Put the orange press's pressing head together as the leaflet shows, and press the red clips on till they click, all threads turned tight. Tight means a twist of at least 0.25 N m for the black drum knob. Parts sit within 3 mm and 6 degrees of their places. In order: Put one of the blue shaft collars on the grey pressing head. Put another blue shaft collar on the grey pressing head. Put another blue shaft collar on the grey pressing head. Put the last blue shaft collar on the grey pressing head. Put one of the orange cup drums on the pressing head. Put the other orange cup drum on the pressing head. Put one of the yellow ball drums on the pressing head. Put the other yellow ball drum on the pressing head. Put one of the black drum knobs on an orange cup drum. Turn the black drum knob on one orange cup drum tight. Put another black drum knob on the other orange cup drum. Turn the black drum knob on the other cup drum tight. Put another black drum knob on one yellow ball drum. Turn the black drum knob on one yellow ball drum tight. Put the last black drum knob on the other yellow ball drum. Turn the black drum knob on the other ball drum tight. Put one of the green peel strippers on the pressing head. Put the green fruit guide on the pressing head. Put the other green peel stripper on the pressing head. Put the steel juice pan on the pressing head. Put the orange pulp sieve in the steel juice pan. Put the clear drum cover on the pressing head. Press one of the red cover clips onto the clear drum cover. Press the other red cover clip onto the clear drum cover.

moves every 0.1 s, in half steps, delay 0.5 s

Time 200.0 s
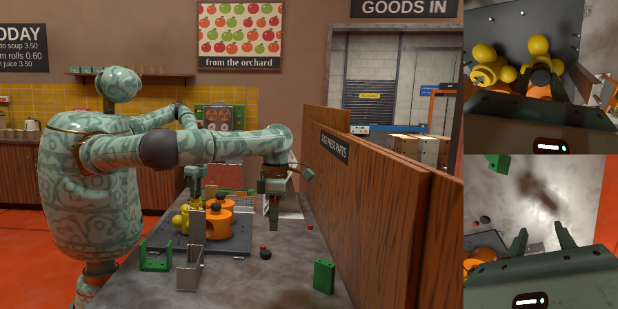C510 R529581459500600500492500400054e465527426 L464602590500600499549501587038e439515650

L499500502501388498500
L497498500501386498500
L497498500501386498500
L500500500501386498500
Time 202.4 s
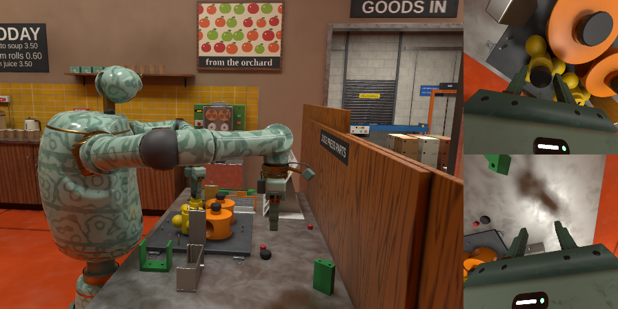C510 R529581459500600500492500400054e465527426 L465602590500600500562500422053e438539657

L499500502501394498500
L500498500501432498500
L498498499500474500500
hold
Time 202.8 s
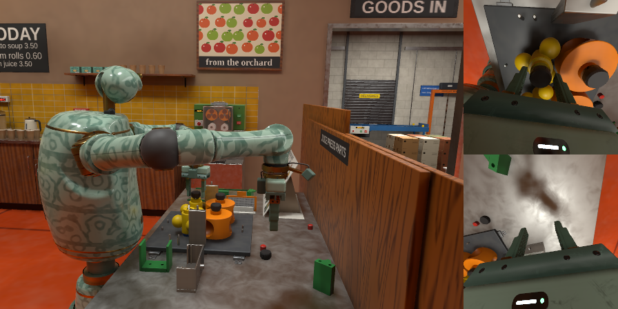C510 R529581459500600500492500400054e465527426 L465602590500600500600500493053e437545657

hold
L500500500500546500460
L500500500500592500460
L498500499499612502461
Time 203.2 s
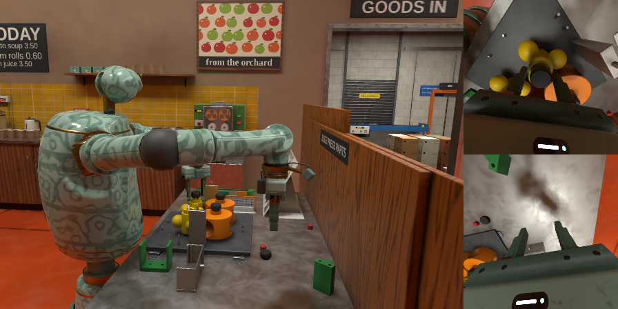C510 R529581459500600500492500400054e465527426 L465602590500600500586500551053e437548657

L500500500499614502500
L500500500499614502500
L500498500499614502500
L500498500499614502500e504468495
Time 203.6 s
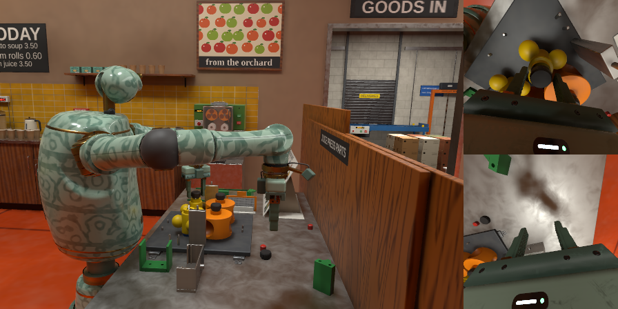C510 R529581459500600500492500400054e465527426 L465602590500600500595500532038e437546657

L502498501499612502500
L502498501500614500500
L502498501500614500500
L502498501500614500500
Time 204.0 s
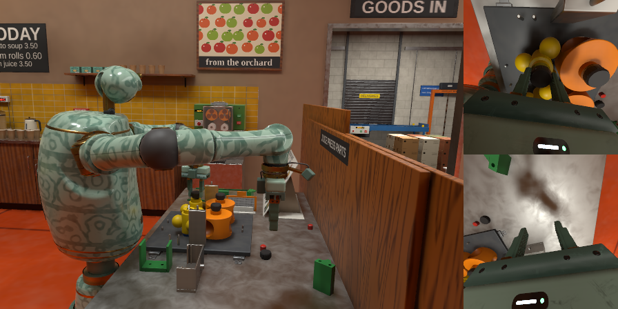C510 R529581459500600500492500400054e465527426 L465602590500600500587500452038e438541657

L503498500500612500500
L503498500500614500500
L503498500500614500500
L503498500499614502500
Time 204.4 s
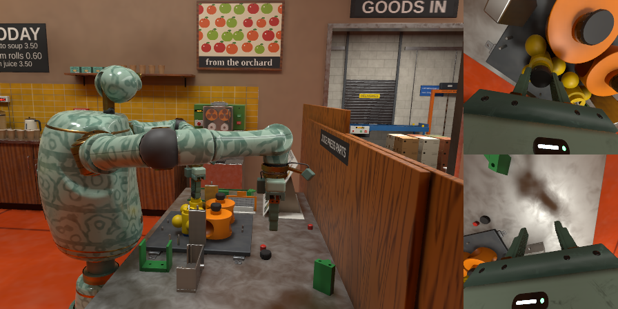C510 R529581459500600500492500400054e465527426 L464602590500600500524500403038e438535656

L503498500499612502500e502474494
L501498498499612502500
L501498498499614502500
L501498498499614502500
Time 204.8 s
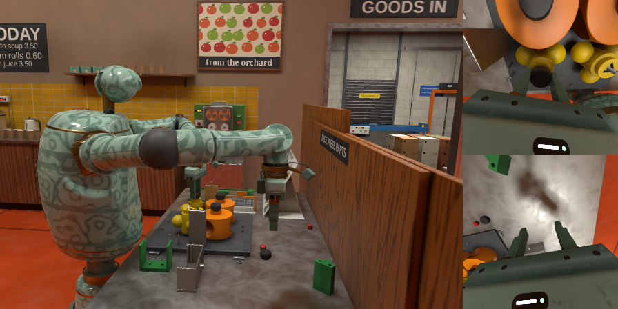C510 R529581459500600500492500400054e465527426 L464603590500600500444500417038e438530655

L501498498500614503500
L501498498500614503500
L501498498500614503500
L500498500500614503500
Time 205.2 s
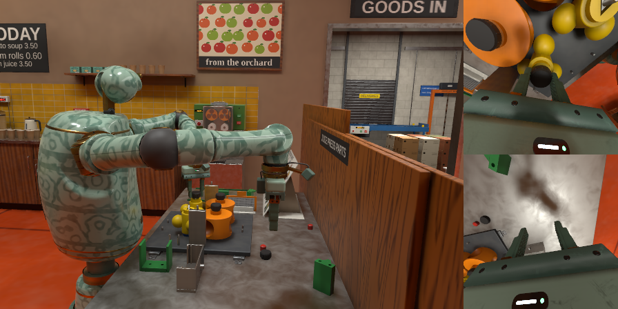C510 R529581459500600500492500400054e465527426 L465603590501600500401501484038e439525654

L500498500500612503500e505474484
L500498500502612501500
L500498500502614501500
L502498501502614501500
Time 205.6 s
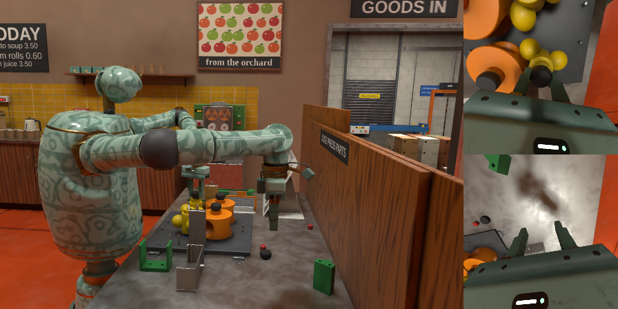C510 R529581459500600500492500400054e465527426 L465603590501600500422501562038e439522653

L502498501503606500500
L502498501503568500500
hold
L500496503501504498500
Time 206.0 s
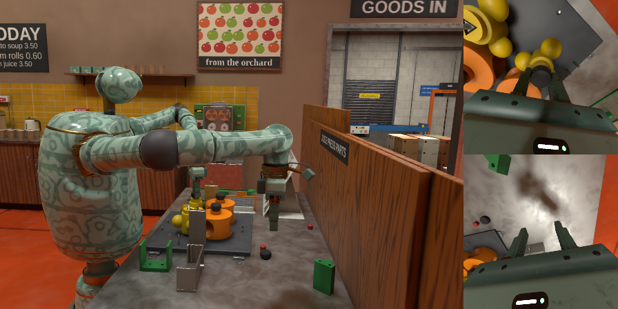C510 R529581459500600500492500400054e465527426 L465603590500600499492501600038e439517651

hold
hold
L502496501503454500515
L502498501503408500500
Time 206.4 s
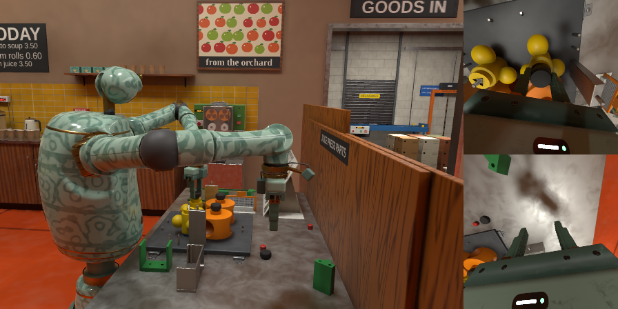C510 R529581459500600500492500400054e465527426 L465603590499600499550501586038e439515650

L502498501501386498500
L497500500501386498500
L497500500501386498500
L497500500501386498500
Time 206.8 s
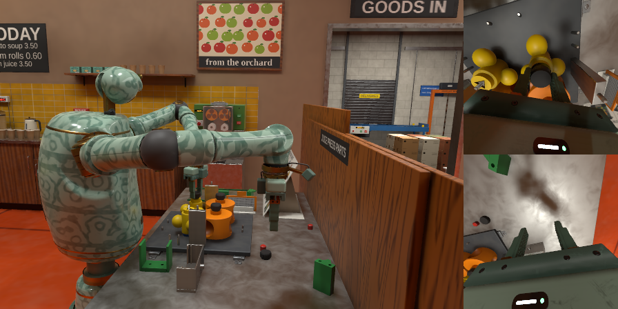C510 R529581459500600500492500400054e465527426 L465603590500600499549501587038e440516650

L500498500501388498500
L498500499500388500500
L498500499498386499500e497512508
L499500502500386497500
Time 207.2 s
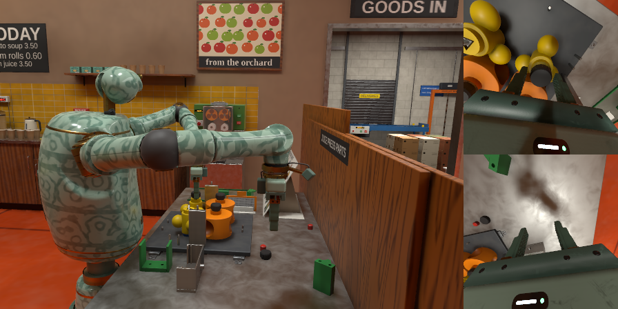C510 R529581459500600500492500400054e465527426 L465603590500600500470500596053e439520652

L499498502501386498500
L498500499500388500500
L498500499500388500500
L500500500501386498500
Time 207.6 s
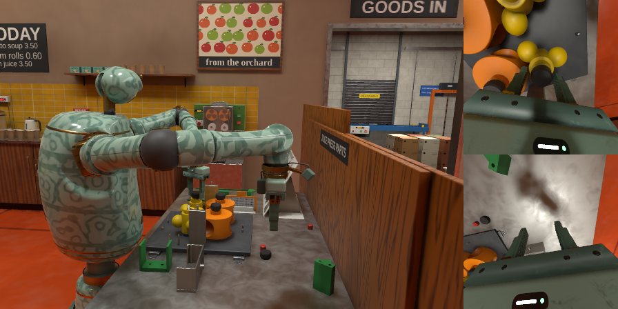C510 R529581459500600500492500400054e465527426 L465603590499600500410499543053e439523653

L498500499501386498500
L498500499501388498500
L498500499500388500500
L500500500500386500500
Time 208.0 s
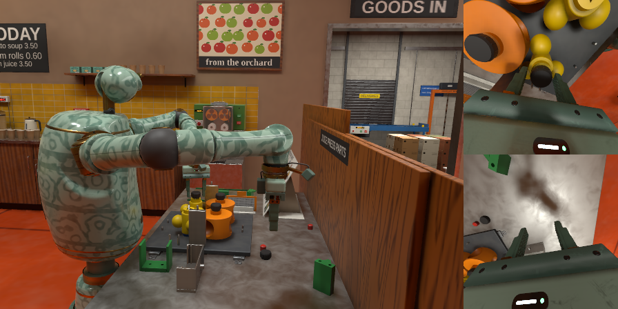C510 R529581459500600500492500400054e465527426 L465603590500600500407500463053e439527655

L499500502501386498500
L497498500501386498500
L498498499501388498500e500518500
L498500499500388500500
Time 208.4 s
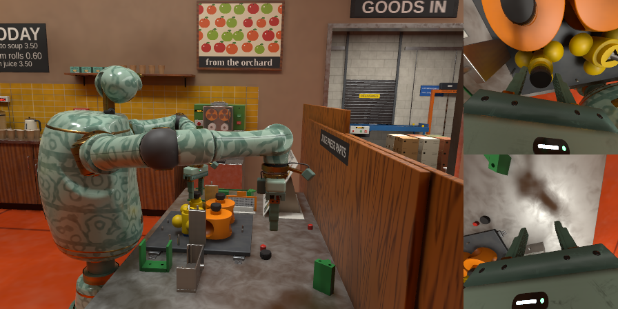C510 R529581459500600500492500400054e465527426 L465603590500600500464500407053e438533656

L498500499500386500500
L500500500501386498500
L500500500503388500500
L498500499500388500500
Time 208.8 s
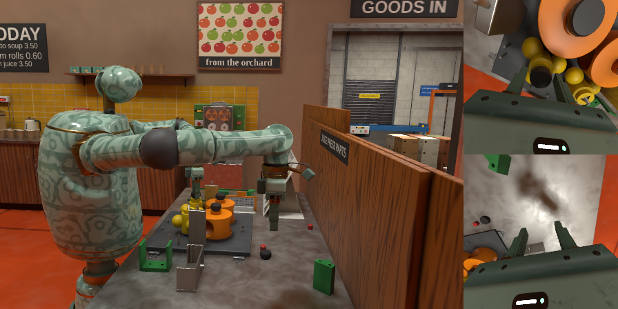C510 R529581459500600500492500400054e465527426 L465602590500600500545500411053e438538657

L498500499501388498500
L497500500501394498500e498520499
L498500499500432500500
L500498500500474500500
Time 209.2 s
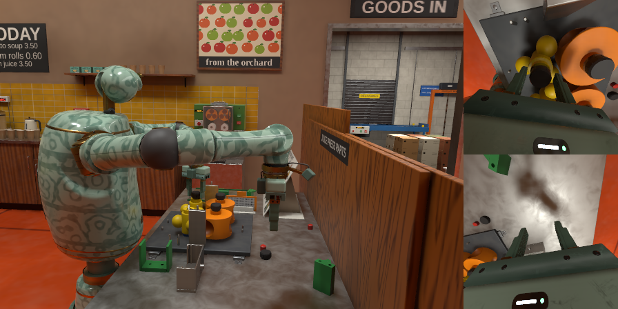C510 R529581459500600500492500400054e465527426 L465602590500600500596500472053e437543657

L500498500
hold
L498500499500508500460
L500500500500546500460
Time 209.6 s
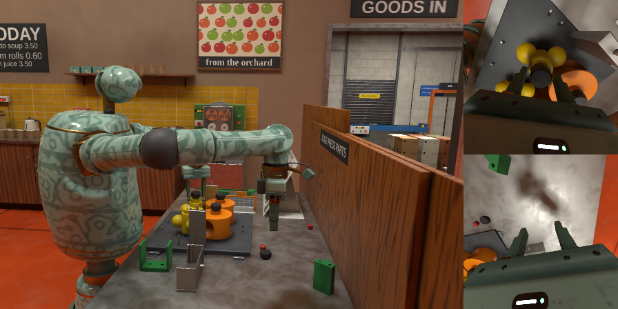C510 R529581459500600500492500400054e465527426 L465603590500600500588500547053e437547657

L500498500499588502460
L499498502499610502490
L499498502499614502490
L499498502499614502490
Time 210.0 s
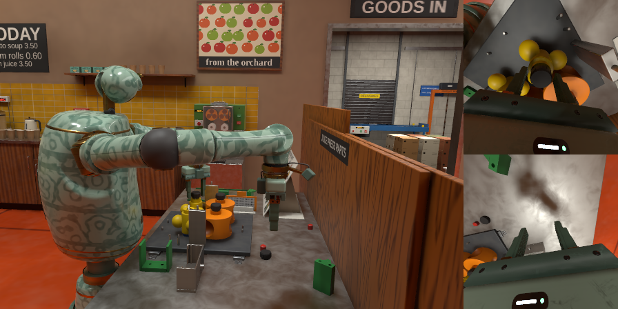C510 R529581459500600500492500400054e465527426 L465603590500600500586500551053e437547657

L500498500499614502500
L502498501499612502500
L502498501499612502500e504468495
L502498501500614500500
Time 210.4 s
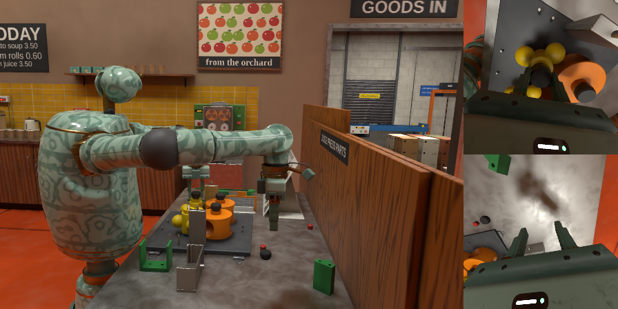C510 R529581459500600500492500400054e465527426 L465603590500600500600500491038e437543657

L502498501500614500500
L502498501500614500500
L503498500500614500500
L503498500500614500500
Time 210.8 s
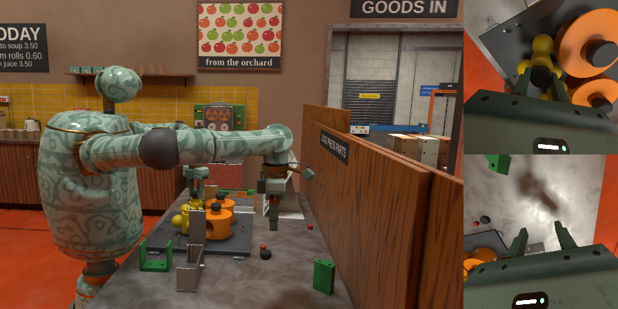C510 R529581459500600500492500400054e465527426 L464603590500600500561500421038e438538657

L503498500500614500500
L503498500500614500500
L503498500499614502500
L503498500499612502500e503470492
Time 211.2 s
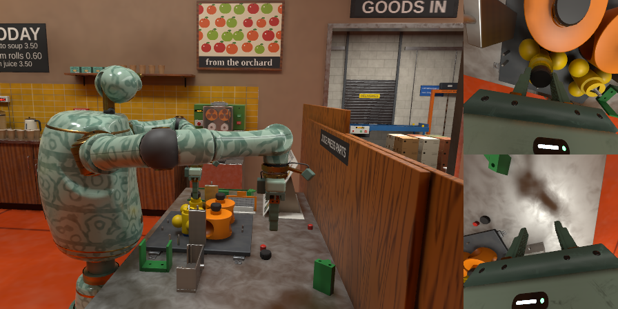C510 R529581459500600500492500400054e465527426 L464603590500600500482500402038e438532656

L501498498499614502500
L501498498500614503500
L501498498500614503500
L501498498500612503500
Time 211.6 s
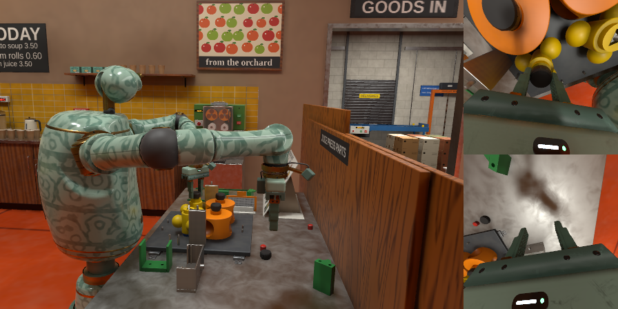C510 R529581459500600500492500400054e465527426 L464603590500600500416500446038e439528655

L501496498500614503500
L501496498500614503500
L500496500500614503500
L500496500502614501500
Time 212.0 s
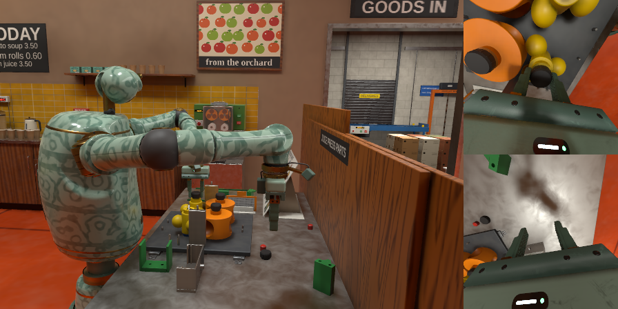C510 R529581459500600500492500400054e465527426 L465603590501600500403501526038e439523653

L500496500502614501500
L500496500502614501500
L500496500502606501500
L500496503502568501500
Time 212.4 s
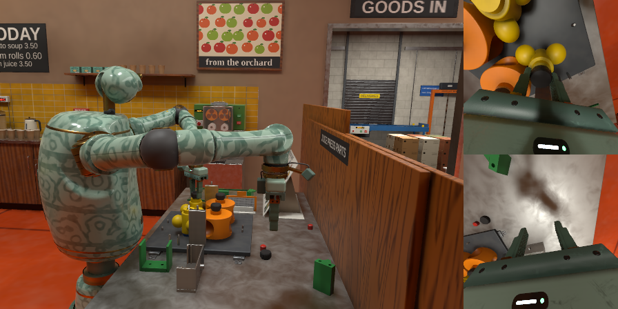C510 R529581459500600500492500400054e465527426 L465603590500600499453501589038e439520652

hold
L500496503
hold
L500496503501492498515
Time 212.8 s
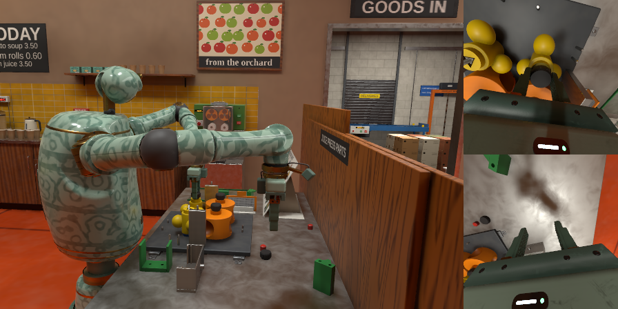C510 R529581459500600500492500400054e465527426 L465603590500600499533501594038e440516650

L500496503501454498500e499500502
L499498502500412500500
L498500499500390500500
L498500499500386500500
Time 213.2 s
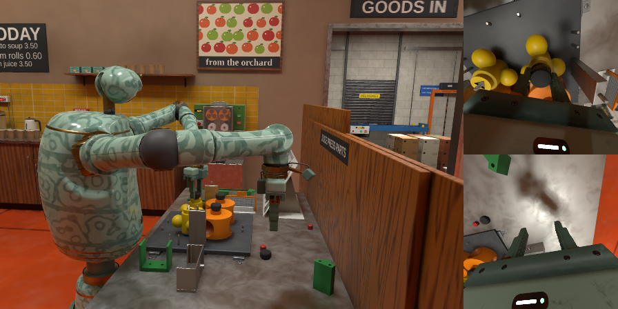C510 R529581459500600500492500400054e465527426 L465603590500600500552500586038e440516650

L498500499500386500500
L499500502501386498500
L499500502501388498500e500512503
L498500499500386500500
